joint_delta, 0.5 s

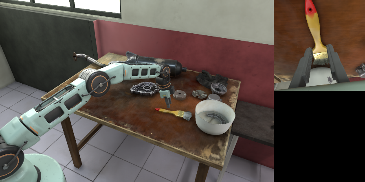R joints 62 69 -16 39 2 65 58, 288 -753 46, -15 -22 -96, 81 -58 0, 28. Torso joints 36. Camera -526 -316 787, 79 -24 -57, -30 -95 -1

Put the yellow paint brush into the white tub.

R506521498498503482509500
